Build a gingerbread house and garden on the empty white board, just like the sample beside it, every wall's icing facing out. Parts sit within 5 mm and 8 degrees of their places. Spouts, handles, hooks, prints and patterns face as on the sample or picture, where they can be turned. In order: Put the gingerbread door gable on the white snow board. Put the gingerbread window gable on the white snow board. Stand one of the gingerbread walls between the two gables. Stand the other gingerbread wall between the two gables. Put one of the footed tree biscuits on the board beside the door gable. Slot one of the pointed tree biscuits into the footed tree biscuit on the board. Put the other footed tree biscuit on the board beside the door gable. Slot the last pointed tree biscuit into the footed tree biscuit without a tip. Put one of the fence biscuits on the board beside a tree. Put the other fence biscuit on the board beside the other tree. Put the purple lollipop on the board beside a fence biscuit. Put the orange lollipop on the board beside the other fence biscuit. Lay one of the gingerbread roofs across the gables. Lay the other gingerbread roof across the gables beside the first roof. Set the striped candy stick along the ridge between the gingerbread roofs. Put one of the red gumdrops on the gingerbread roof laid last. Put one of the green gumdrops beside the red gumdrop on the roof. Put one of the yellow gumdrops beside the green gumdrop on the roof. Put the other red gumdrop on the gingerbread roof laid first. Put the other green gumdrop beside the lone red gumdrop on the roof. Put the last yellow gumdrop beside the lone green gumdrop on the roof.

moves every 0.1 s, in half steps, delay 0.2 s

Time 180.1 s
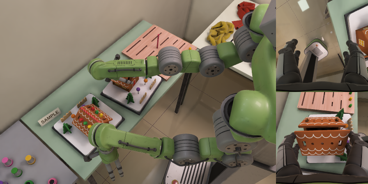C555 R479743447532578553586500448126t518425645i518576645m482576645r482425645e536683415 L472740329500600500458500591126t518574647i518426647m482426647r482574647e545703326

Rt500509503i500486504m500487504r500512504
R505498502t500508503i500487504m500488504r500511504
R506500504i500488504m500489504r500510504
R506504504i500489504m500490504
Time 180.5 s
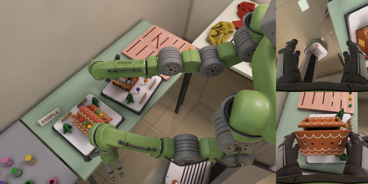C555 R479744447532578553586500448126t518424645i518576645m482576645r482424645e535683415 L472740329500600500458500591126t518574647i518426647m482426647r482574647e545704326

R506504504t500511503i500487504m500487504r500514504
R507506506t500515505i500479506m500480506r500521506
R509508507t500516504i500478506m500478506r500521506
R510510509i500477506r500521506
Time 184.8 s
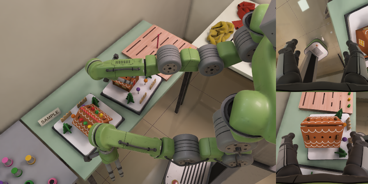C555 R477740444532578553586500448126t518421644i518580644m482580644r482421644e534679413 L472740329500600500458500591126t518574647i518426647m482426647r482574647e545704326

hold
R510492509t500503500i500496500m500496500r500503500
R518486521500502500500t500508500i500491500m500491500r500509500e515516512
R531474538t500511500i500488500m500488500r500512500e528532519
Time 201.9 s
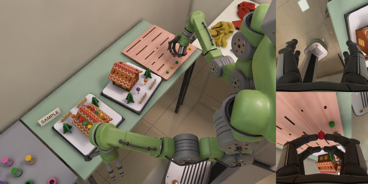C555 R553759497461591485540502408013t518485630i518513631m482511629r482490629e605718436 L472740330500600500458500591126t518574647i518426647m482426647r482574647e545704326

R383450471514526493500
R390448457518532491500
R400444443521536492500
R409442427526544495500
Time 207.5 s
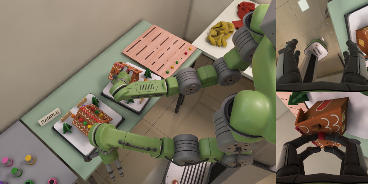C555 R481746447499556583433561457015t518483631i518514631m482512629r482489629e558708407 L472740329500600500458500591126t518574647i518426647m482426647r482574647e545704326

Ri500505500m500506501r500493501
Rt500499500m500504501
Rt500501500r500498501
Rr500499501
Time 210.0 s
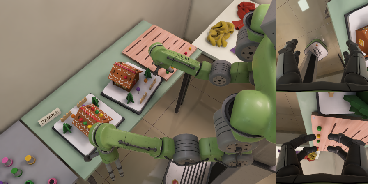C555 R542757471527587541415501553027t518478631i518522631m482521631r482479631e598711421 L472740329500600500458500591126t518574647i518426647m482426647r482574647e545704326

R517524511
R505514502500502500500
hold
hold
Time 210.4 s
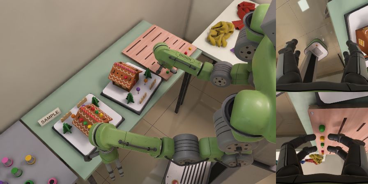C555 R550766477530588536423500564027t518478631i518522631m482521631r482479631e601714421 L472740329500600500458500591126t518574647i518426647m482426647r482574647e545704326

hold
hold
R502500499
hold
R501500497
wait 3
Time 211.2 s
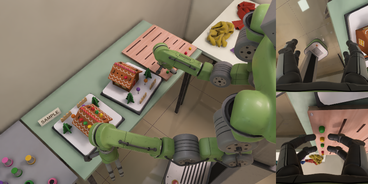C555 R550766477530588536423500564027t518478631i518522631m482521631r482479631e601714421 L472740329500600500458500591126t518574647i518426647m482426647r482574647e545704326

R501514502t500505500i500494500m500495500r500505500
R501526504i500490500
R501530502t500505500i500495500m500495500r500505500
R500522500t500503500i500495500m500495500r500505500
R502512499t500502500i500497500m500495500r500505500
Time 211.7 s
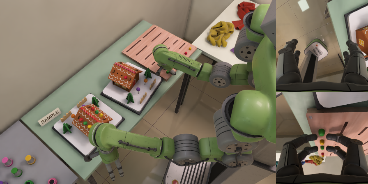C555 R550770477530588536423500564017t518483631i518516631m482517631r482482631e600715421 L472740329500600500458500591126t518574647i518426647m482426647r482574647e545704326

Rt500499500
Rt500499499i500497498m500498498r500502498
Rt500500499i500496498m500498498r500502498
Rt500504499i500495498m500497498r500504498
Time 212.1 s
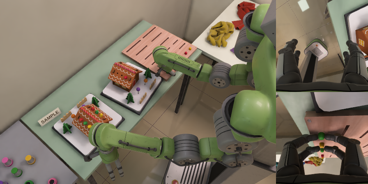C555 R550772477530588536423500564014t518484631i518514631m482513631r482487631e600716421 L472740329500600500458500591126t518574647i518426647m482426647r482574647e545704326

Rt500503499i500496499r500502499
Rt500502500i500497500m500499500r500501500
Ri500496499
Rt500502499m500499500r500501500
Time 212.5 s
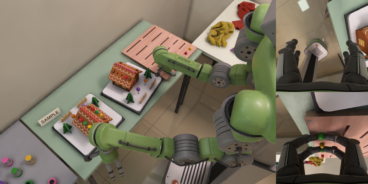C555 R550772477530588536423500564013t518484630i518513630m482510629r482490629e600716421 L472740329500600500458500591126t518574647i518426647m482426647r482574647e545704326

R502498499
R502494499
R503486501m500500501
R503480501r500499500
R502474499m500501500
R499472498m500501500
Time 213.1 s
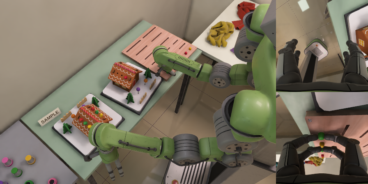C555 R550771477530588536423500564013t518484630i518513631m482509629r482491629e600716421 L472740329500600500458500591126t518574647i518426647m482426647r482574647e545704326

R492466495502494499500
R479460489501486497500
R458450477502474495500
R437442468504462492500
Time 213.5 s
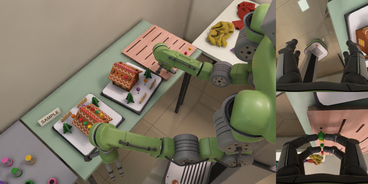C555 R549766477530588537422500563013t518484630i518513631m482510629r482490629e600714421 L472740329500600500458500591126t518574647i518426647m482426647r482574647e545704326

R420434457506452487500
R410428452509446484500
R403426451510442481500
R401428451509442479500
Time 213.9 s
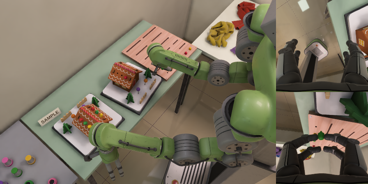C555 R537754471524585546409503542013t518484630i518513631m482510629r482490629e595711421 L472740329500600500458500591126t518574647i518426647m482426647r482574647e545704326

R399434452513444476500
R397440451514446474500i500496498m500499500r500501500
R392454450516446473500
R390468451517448470500
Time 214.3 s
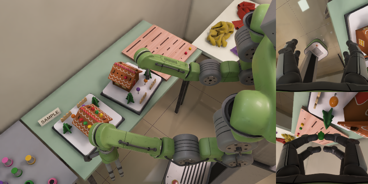C555 R516739461515578560401517504013t518484630i518513631m482510629r482490629e582706418 L472740329500600500458500591126t518574647i518426647m482426647r482574647e545704326

R389490453519450470500
R391510459518452468500
R403530468519456470500
R419540477516464475500
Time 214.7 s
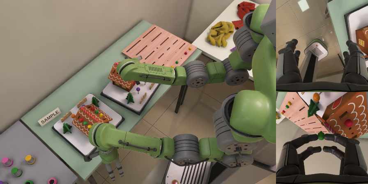C555 R493732451507568573412539473012t518484630i518513631m482509629r482491629e564702412 L472740329500600500458500591126t518574647i518426647m482426647r482574647e545704326

R446542488513474483500
R471532498507484489500
R491522505503492497500
R501512508500496500500t500502500
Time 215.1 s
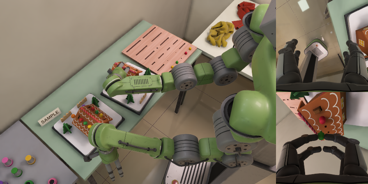C555 R475738446501558582431559459012t518484630i518513631m482509629r482491629e552700407 L472740329500600500458500591126t518574647i518426647m482426647r482574647e545704326

Rm500501500r500499501
hold
hold
hold
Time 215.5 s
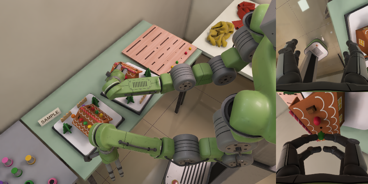C555 R474742447499557582434561457013t518484631i518512631m482509629r482491629e551701407 L472740329500600500458500591126t518574647i518426647m482426647r482574647e545704326

hold
hold
R505500502
hold
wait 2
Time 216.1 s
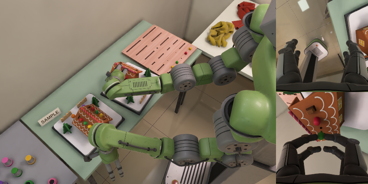C555 R474742447498557582434561457013t518484631i518512631m482510629r482490629e551701407 L472740329500600500458500591126t518574647i518426647m482426647r482574647e545704326

R504504505502502499500
R505508509503502497500
R505508509
R507506506
hold
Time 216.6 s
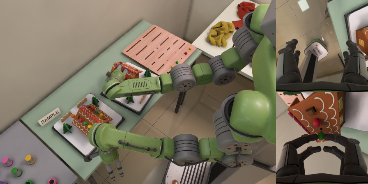C555 R474743448500556583434562458013t518484631i518512631m482510629r482490629e551701407 L472740329500600500458500591126t518574647i518426647m482426647r482574647e545704326

hold
R503498501
hold
hold
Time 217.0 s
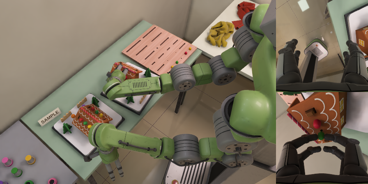C555 R474744448500556583434562458013t518484631i518512631m482510629r482490629e551701407 L472740329500600500458500591126t518574647i518426647m482426647r482574647e545704326

R501502504
R502502506
R503504508
R505504507
R507508508
